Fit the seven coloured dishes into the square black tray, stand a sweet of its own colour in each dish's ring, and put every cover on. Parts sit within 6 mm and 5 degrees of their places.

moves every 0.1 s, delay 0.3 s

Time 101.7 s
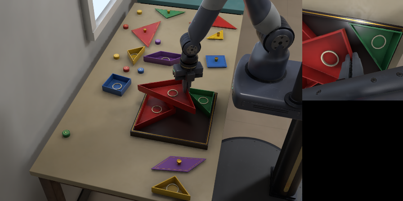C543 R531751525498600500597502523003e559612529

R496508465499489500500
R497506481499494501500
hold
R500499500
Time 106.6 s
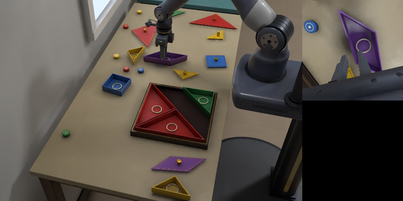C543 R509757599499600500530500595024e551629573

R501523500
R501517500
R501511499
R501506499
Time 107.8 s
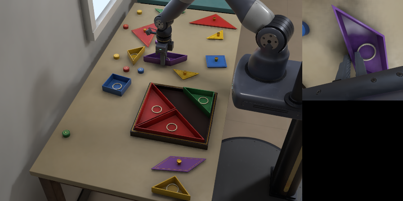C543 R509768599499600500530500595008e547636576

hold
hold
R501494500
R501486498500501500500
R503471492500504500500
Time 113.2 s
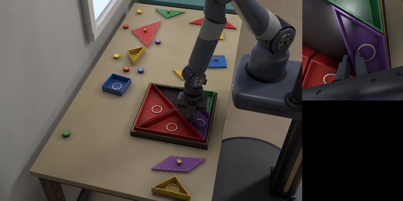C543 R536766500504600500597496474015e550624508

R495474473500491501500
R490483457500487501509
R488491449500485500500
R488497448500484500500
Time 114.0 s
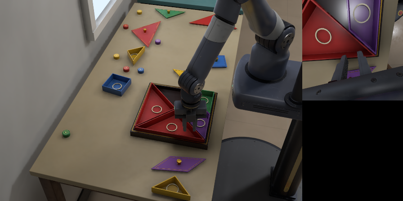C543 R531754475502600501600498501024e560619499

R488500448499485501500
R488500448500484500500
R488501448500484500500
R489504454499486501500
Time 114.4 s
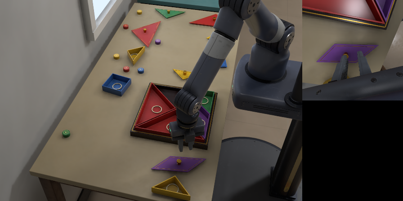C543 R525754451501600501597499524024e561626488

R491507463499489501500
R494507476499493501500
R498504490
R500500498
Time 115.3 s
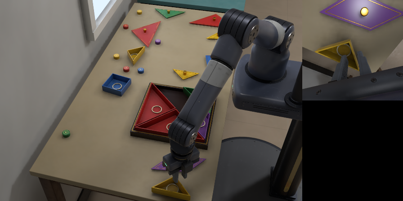C543 R520757425500600501587500549024e560642474

R501523501
R501516501
R501510501
R500506501
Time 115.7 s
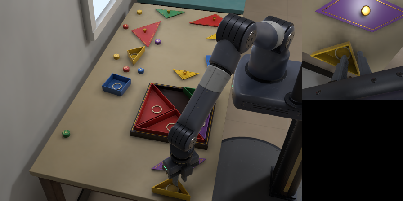C543 R520763425500600501587499549024e559645473

R500503501
hold
hold
R501499500500500500476
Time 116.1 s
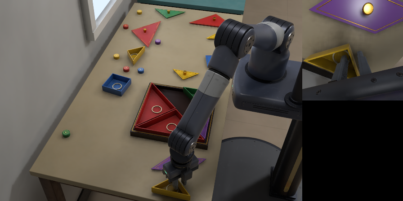C543 R520768425500600501587500549024e558648471

hold
hold
hold
hold
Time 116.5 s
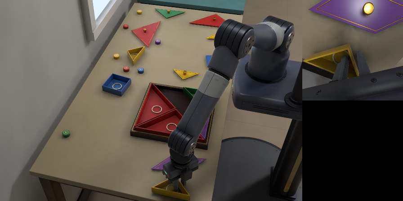C543 R520768425500600501587500549017e558649471

hold
hold
hold
R500494501
R501486503500499500500
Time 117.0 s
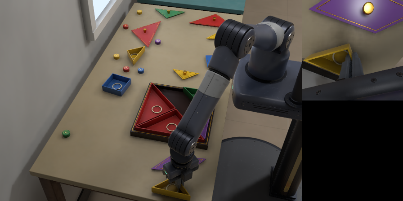C543 R520768425500600501587500549003e558649471

R501471509499496500500
R502461518500491500500
R504464533500484500500
R505476545500478500500
R506488552500475499500
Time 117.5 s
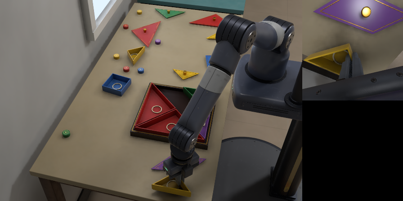C543 R520762427500600500586500551003e559643474

R506496552500474499500
R506499553500474500500
R506499554500473500500
R507499554500473500500
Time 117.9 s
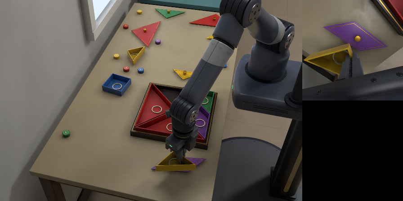C543 R521751444500600500567500574003e561629485

R507499554500473500500
R506499554500473500500
R506499553500473500500
R506499553500473500500
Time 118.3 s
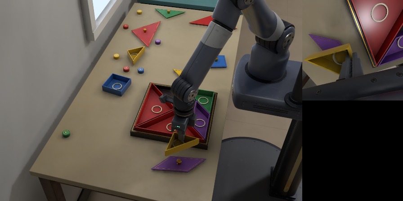C543 R523751467500600499533501595003e560621497

R506500553500473500500
R506501553500474501500
R506502552500474501500
R506505543500478500500
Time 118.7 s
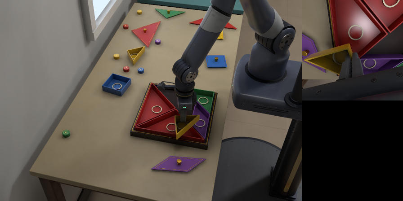C543 R526750490500600499493501600003e559616509

R505508533500483500500
R502506518500490500500
R501502507
hold
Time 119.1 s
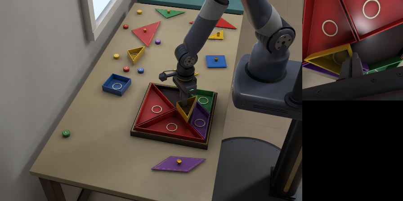C543 R528752512500600498457502590003e557614521

hold
R501504500
R500509500
R500515500
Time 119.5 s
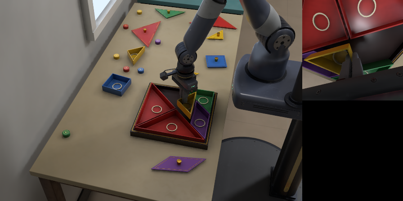C543 R528754516501600498450502586003e555615524

R501519501
R501519501
R501515500
R501510500
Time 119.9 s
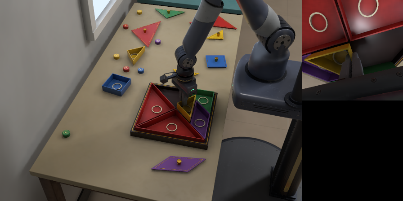C543 R528759516501600498450502586003e552618523

R501506500
R500502501
hold
hold
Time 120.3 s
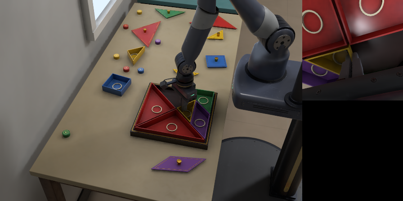C543 R528765516501600498450502586003e546623522

hold
R501500500500500500512
hold
hold
hold
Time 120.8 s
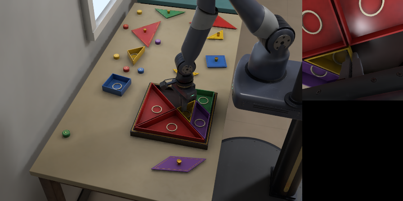C543 R528765516501600498450502586003e546624522

R501493501
R501480501
R493473507500503500500
R479476519500509500500
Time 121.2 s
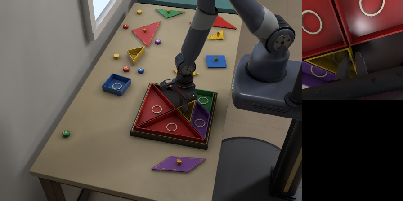C543 R528765516501600498450502586015e546624522

R466483529500514500509
R461491532501517500500
R460497533501517500500
R460500534501517500500
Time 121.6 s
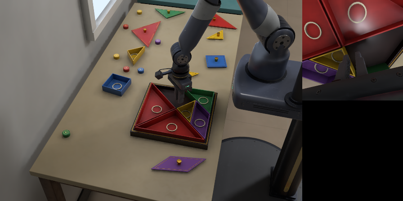C543 R522755521500600498458502591015e552618526

R460500534501517500500
R460499534501517500500
R460499533500517501500
R460499533500517501500
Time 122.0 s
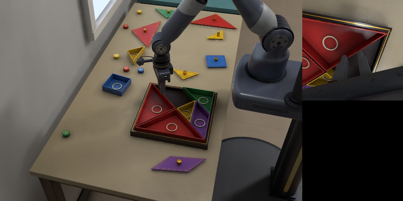C543 R503754535501600499482501598024e547621535

R460500534501517501500
R460500534501517501500
R460500533501517500500
R460500533501517500500
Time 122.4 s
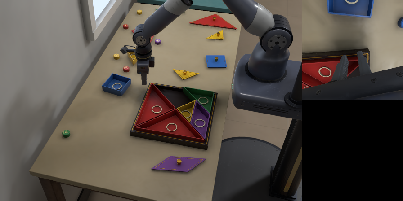C543 R485754550500600499508501600024e540629543

R464503530501516501500
R471507525500513501500
R482507516500508501500
R492504507
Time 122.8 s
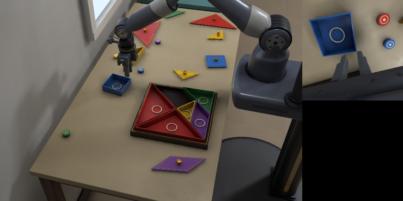C543 R468755564500600500533500594024e533641550

hold
hold
hold
hold
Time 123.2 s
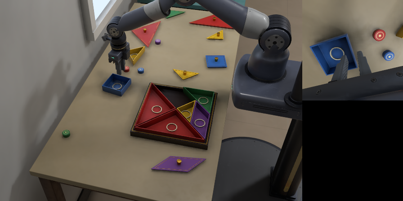C543 R461757569500600500543500590024e529650554

hold
R501499499
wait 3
R501511500
R501522500
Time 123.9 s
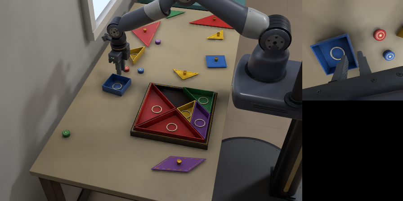C543 R461757569499600500542500591024e529650554

R501522500
R501516500
R501510500
R501506500
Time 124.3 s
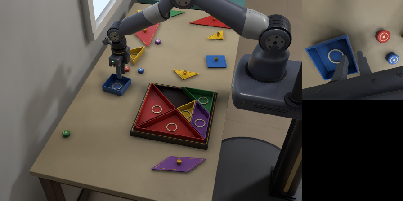C543 R461763569500600500542500591024e528653554

R501502500
hold
R501499500500501500476
R501499500
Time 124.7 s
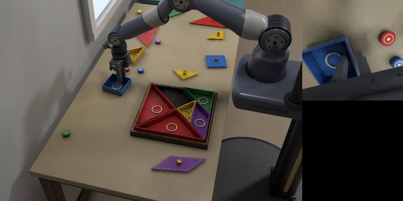C543 R461768569499600500542500591024e527657554

hold
hold
hold
hold
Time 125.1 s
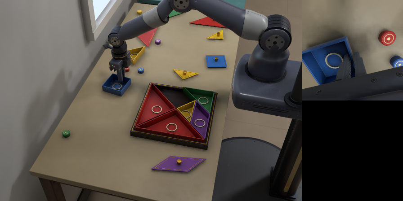C543 R461768569499600500543500590007e527657554

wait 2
R501494500
R502486500501499500500
R507471497500496500500
R516461492500493500500
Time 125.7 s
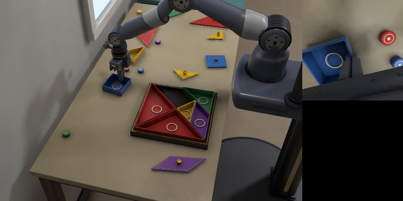C543 R461768569499600500543501590003e527657554

R528465486500487500500
R538476481499482500500
R544487478499480499500
R546494477499479499500
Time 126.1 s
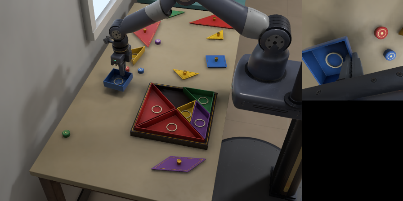C543 R464757567499600501538500593003e531647553

R547498476499478499500
R547499476499478500500
R547499476499478500500
R546499476499478500500
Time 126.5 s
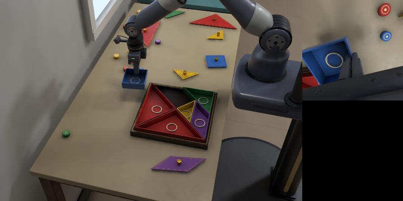C543 R482750558500600500510500600003e540631548

R546500477499478499500
R544502478499479499500
R537506481499483500500
R528508486499487500500
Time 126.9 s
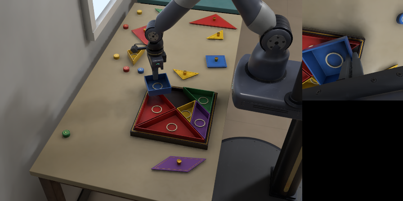C543 R502750548500600499476501597003e548621543

R516505493499493499500
R506501498
hold
hold
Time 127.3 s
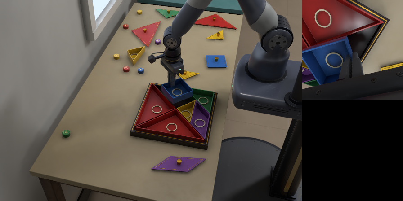C543 R518753540500600498452502587003e552617539

hold
hold
R500504500500499501500
R500510500
R501516500
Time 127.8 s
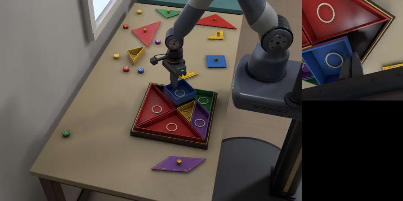C543 R519753540501600498450503587003e552617539

R501519500
R501518500
R501514500
R501510501
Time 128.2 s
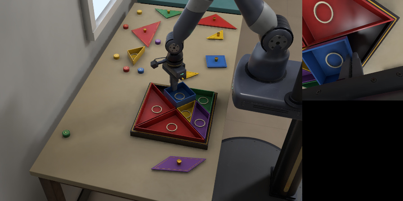C543 R519759539500600498449502586003e549620539

R501506501
hold
R500500500
hold
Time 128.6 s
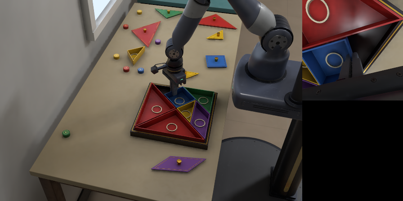C543 R519765540501600498449502586003e544625539

hold
R501500500500501500512
hold
hold
hold
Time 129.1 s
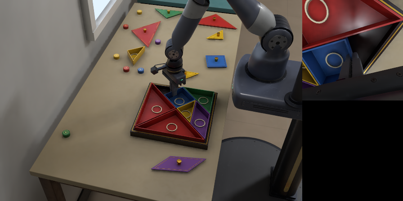C543 R519765540501600498449502586003e543625540

R501497501
R501486501
R500476502500501500500
R496476509500508500500
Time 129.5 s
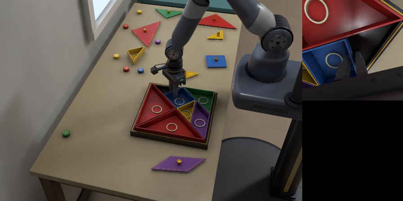C543 R519765539501600498450502587015e543625540

R492481518500517500509
R487488526500526500500
R484493531500531500500
R483497534500532500500
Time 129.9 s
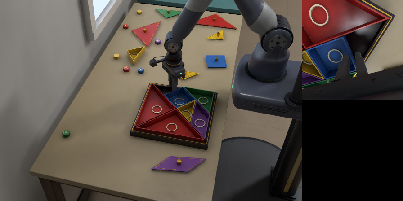C543 R517757542500600498457502590015e549620540

R483498535500533500500
R484499534500533500500
R483499534501533500500
R483500534501533499500
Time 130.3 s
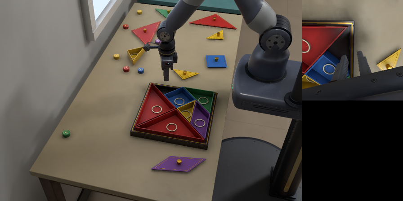C543 R510754555500600497502503600024e550620548

R483500533500534499500
R483500534500534500500
R483499534501534500500
R483499534501534500500
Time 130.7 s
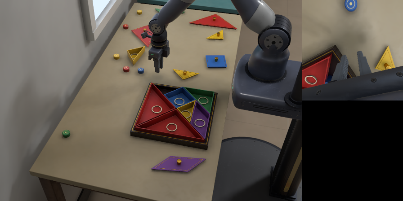C543 R502754570500600498550502587024e548624556

R483499534501533500500
R483500534501533500500
R483500534501533500500
R483499534500534500500
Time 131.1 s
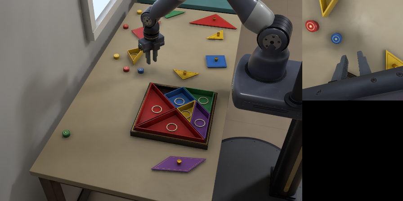C543 R494754585499600499586501551024e545629563

R484500534500533500500
R484501532501532500500
R485502529501529500500
R488505525501525500500
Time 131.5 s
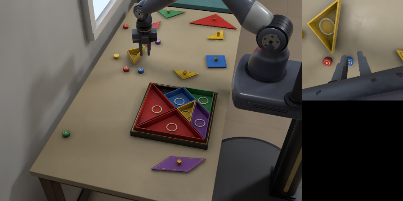C543 R486754599500600499600500503024e543637570

R492507519501519500500
R496505510501510500500
R499501503500503500500
hold
